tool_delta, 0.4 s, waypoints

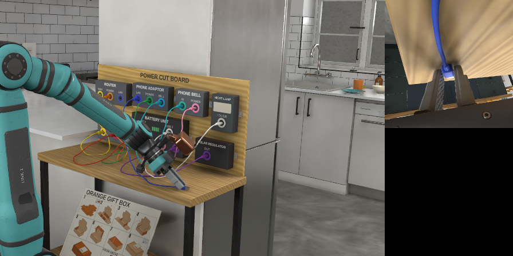R -21 529 1611, 69 71 -16, 22 0 98, 16. Camera 545, 1 20 98, 100 -4 0

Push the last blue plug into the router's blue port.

R500500500500500500484
